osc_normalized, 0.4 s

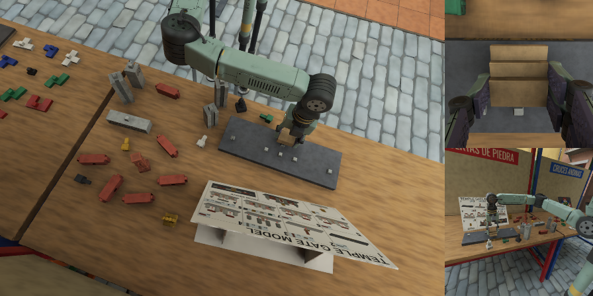R 570 470 67, 0 0 -100, -8 100 0, 53. Base. Camera 959 376 761, -35 -11 -93, -41 91 5

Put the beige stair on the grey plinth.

[0.037, 0.004, -0.042, 0.000, 0.000, 0.000, 0.25, 0.000, 0.000, 0.000]
